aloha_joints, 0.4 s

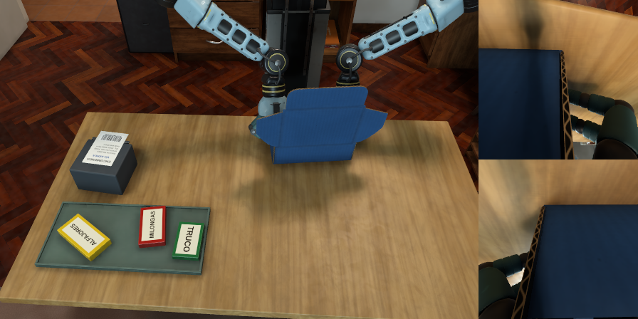R joints 87 27 -127 106 41 -54 9, 473 -91 12, 45 5 -89, -10 100 0, 28, tips 19 -20 108, 19 25 113, -19 22 110, -19 -19 109. L joints 82 28 -122 108 41 -63 17, 453 100 8, 43 4 -90, -10 99 -1, 7, tips 19 11 107, 19 -12 108, -19 -13 107, -19 11 107. Torso joints 715. Base. Camera 1279 -147 802, -69 -4 -73, -3 100 -2
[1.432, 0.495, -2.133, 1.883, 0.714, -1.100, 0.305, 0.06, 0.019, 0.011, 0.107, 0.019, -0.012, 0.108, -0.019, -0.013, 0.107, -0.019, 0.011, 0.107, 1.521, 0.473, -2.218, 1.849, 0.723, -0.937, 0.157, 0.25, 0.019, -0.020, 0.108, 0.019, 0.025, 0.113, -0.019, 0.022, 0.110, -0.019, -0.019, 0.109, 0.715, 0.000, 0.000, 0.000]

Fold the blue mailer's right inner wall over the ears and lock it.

[1.415, 0.481, -2.145, 1.871, 0.668, -1.115, 0.337, 0.04, 0.019, 0.011, 0.108, 0.019, -0.010, 0.107, -0.019, -0.011, 0.106, -0.019, 0.010, 0.106, 1.526, 0.485, -2.220, 1.850, 0.728, -0.922, 0.144, 0.11, 0.019, -0.016, 0.106, 0.019, 0.008, 0.102, -0.019, 0.009, 0.103, -0.019, -0.009, 0.103, 0.714, 0.000, 0.000, 0.000]
